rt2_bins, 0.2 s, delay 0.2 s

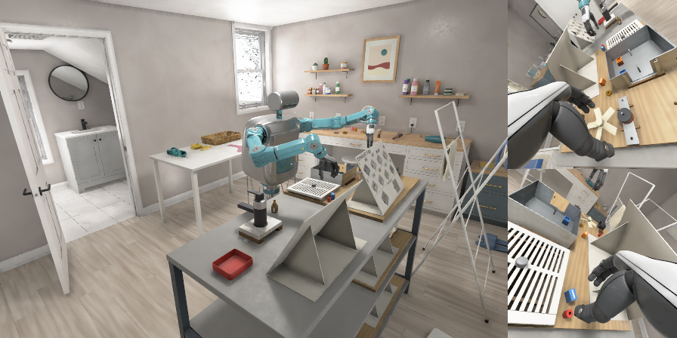R 568 -211 155, 0 0 -100, 40 92 0, 50, tips 15 14 124, 21 79 125, 4 79 126. L 534 390 195, 0 0 -100, -45 89 0, 72, tips 15 -3 124, 21 -90 125, 4 -90 125. Base. Camera 1250 -1461 665, -66 68 -32, 73 69 -4

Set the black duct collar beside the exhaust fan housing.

0 128 128 128 128 128 128 122 128 128 128 128 128 128 128 128 128 128 128 127 128 128 128 63 128 128 128 128 128 128 128 128 128 128 128 128
